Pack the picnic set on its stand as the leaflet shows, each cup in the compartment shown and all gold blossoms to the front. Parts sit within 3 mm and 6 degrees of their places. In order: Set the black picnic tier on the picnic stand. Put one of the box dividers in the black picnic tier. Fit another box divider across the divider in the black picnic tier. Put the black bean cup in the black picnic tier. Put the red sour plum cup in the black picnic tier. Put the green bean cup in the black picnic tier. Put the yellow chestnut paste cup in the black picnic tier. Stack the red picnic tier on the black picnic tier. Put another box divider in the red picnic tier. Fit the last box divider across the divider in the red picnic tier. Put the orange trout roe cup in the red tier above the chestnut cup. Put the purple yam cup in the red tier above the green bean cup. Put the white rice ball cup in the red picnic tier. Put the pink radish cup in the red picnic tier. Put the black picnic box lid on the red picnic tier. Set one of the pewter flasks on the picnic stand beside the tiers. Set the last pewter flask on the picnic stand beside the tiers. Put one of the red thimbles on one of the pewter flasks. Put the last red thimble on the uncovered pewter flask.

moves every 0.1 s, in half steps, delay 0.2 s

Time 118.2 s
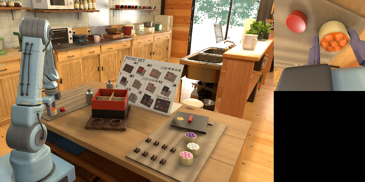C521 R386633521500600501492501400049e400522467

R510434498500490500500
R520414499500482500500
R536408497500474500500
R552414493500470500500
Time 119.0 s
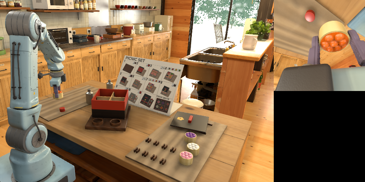C521 R399606519500600501517501402049e399516447

R602478491500468498500
R602488491500466498500
R606496491500466500500
R602502491500468500500
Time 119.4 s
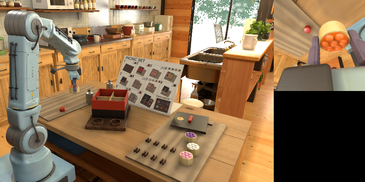C521 R420598517500600501541501409049e401516444

R592508491500474498500
R580514492500480498500
R556516496500488500500
R530514497
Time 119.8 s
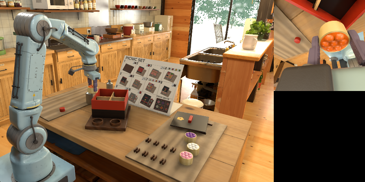C521 R445599515501600501563500422049e410517449

R510508498
hold
hold
hold
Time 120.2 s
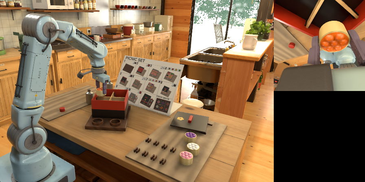C521 R451601515500600501566500424049e412518450

hold
R500500502
hold
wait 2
R500514500
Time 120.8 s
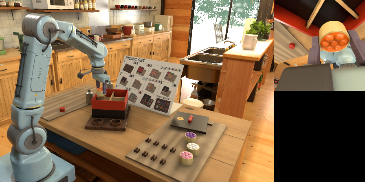C521 R451601515501600501565500424049e412518450

R500530500
R500542500
R500546500
R500544500
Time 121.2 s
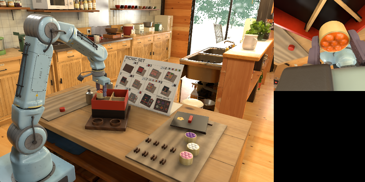C521 R451606515501600501565500424049e413518451

R500536500
R500526500
R500516500500500498504
R500506500
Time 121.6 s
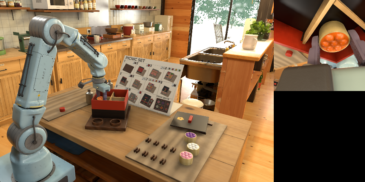C521 R451614515500600501565500424049e416520455

hold
hold
R500500500
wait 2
R498486502
R498468502
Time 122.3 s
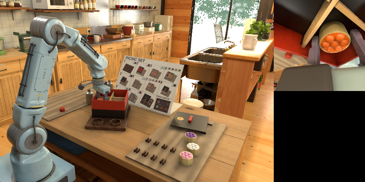C521 R451616515501600501565500424053e417520456

R500446500
R508432494500500500508
R535442481
R563460466
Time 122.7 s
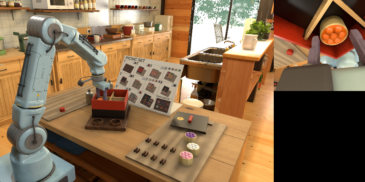C521 R451609515501600501565500424053e414519453

R581476458500498500500
R587484452500498500500
R589494452500498502500
R591498451500498500500
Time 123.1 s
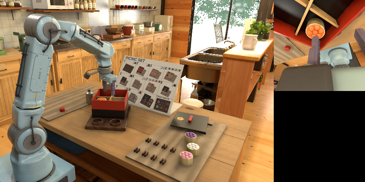C521 R463599509502600501566499425061e415518449

R589500452500498500500
R589502452500498500500
R589506452500498500500
R589508450
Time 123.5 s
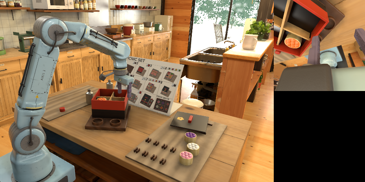C521 R483598498501600501567500426061e423520449

R589508452500498498500
R589510452e560524492
R589514452500498500500
R589516452
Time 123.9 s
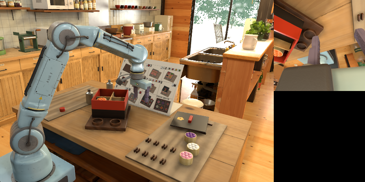C521 R503599488501600500568500427061e434524450

R587518452500498500500
R587520452500498500500
R589524452500498500500
R587530454500498500500
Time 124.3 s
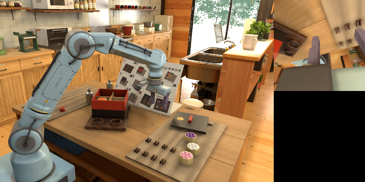C521 R522603477501600500569500428061e449532448

R585536454500498498500
R581540456500498498500
R569546462
R555550472
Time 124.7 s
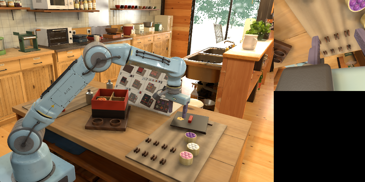C521 R542609467501600500571500429061e464543446

R537542481
R520530489
R506514496
R502504500500498500500
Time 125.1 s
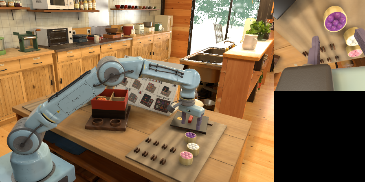C521 R554619460501600500571500430061e475555444

hold
R500500500500500500500
R498502500
R500512500
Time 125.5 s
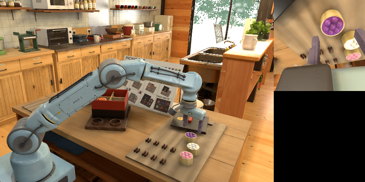C521 R555621460501600500572499430061e476557444

R500526500
R500538500
R500540500
R502534498
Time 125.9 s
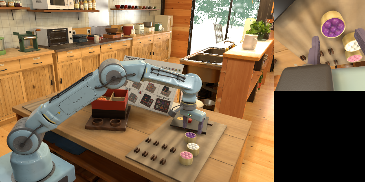C521 R555624460501600500571500430061e477557444

R502526498
R502518498
R502512498
hold
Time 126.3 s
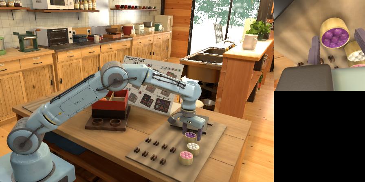C521 R556631460501600500571499430061e478559444

hold
R500500500500500500485
hold
hold
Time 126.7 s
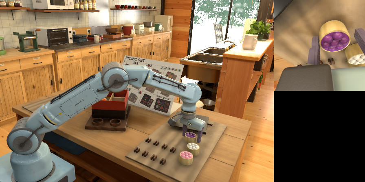C521 R556633459501600500571500430061e479560444

hold
hold
hold
R500482500
R498460502
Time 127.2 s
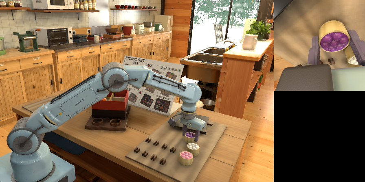C521 R556633459501600500571500430049e479560444

R488434508
R478416515
R461410525500502500500
R447420535
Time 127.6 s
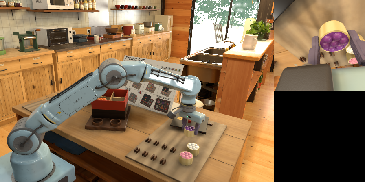C521 R554622460501600500571500430049e476557444

R435432542500502500500
R429444548500502500500
R423456550500502502500
R417464552500502502500
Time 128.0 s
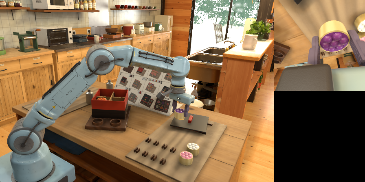C521 R542606468501600500570499429049e465545446

R416472554500502500500
R414478558500502500500
R414484556
R412488556500502502500
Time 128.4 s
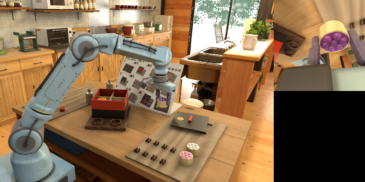C521 R523598480501600501569500428049e451533449

R412490556500504500500
R414494556
R412498556500502500500
R412502558500502502500
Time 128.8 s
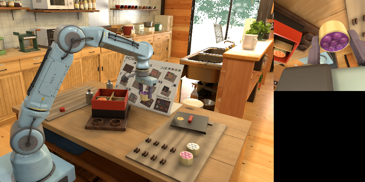C521 R504596492501600501567500426049e437526451

R414506556
R414510556500502500500
R423512550500502500500
R433516544
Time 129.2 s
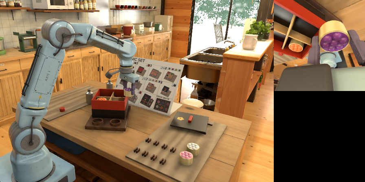C521 R482597506501600501566500425049e425522453

R455518531
R476514517
R490508506
R496502502
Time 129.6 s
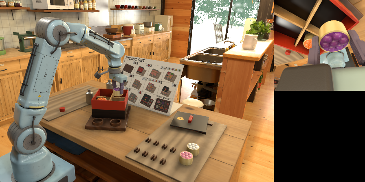C521 R471601513500600501566500425049e421521455

hold
hold
R502512500
R502528500
R502542500
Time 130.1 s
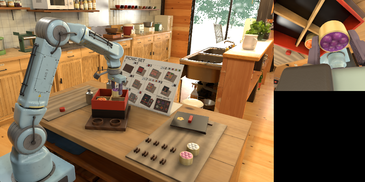C521 R471601513500600501566501425049e422521455

R500548500
R500546500502500498500e518508506
R500536500
R500524498
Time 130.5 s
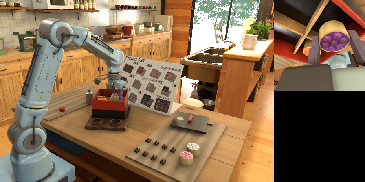C521 R471609513500600501566501425049e424523457

R500516500498500500505
hold
R500502500
hold
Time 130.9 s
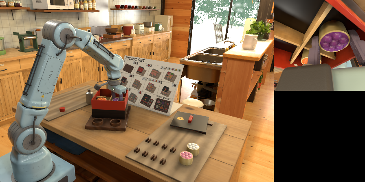C521 R471615513501600501566500425051e426524458

hold
hold
R498484502
R498466502
R502448498
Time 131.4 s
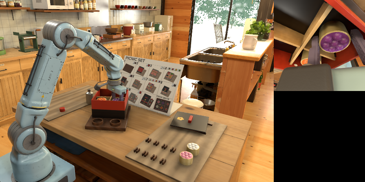C521 R471615513501600501566500425054e426524459

R510438490500500500507
R533446469
R557464448
R574480434500502500500
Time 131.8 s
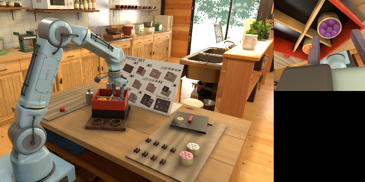C521 R474603511501600501566500425061e423521454

R578488430
R578496430500502500500
R578500430500504500500
R576502430
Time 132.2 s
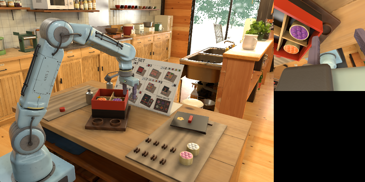C521 R489599498501600501565500424061e426522451

R578504430498504500500
R578508430
R578510430500502500500
R576510430500504500500
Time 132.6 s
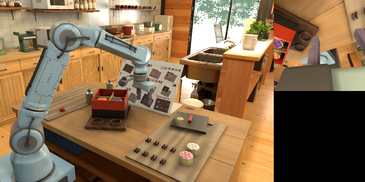C521 R506600482501600500563500422061e434524448

R576514432500504500500
R576516432
R578520430500502500500
R576524432500504500500
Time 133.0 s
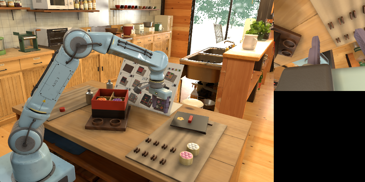C521 R523603467501600500561500421061e446529445

R574528434500504498500
R572532434500504498500
R570540436
R562546444500502500500
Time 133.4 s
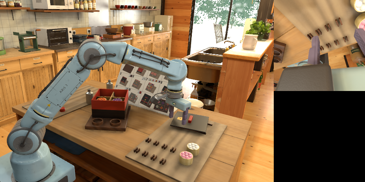C521 R540608452501600500559500420061e459538441

R547548457500502500500
R533542471
R518532485
R506514494
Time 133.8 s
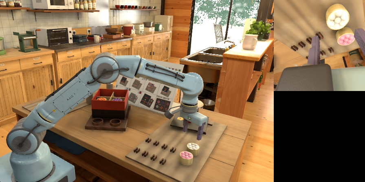C521 R552618441500600500558500419061e472549437

hold
R500500500
hold
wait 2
R500514500
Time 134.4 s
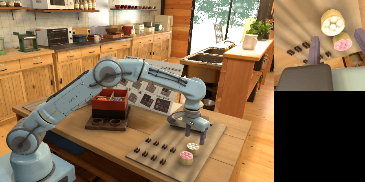C521 R554621440501600500558500419061e474552436

R500528500
R500536500
R500538498
R502534496
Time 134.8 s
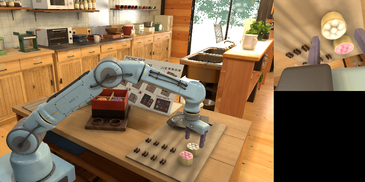C521 R554626440501600500558500419061e475554436

R502526496
R502518498
R502512498
hold
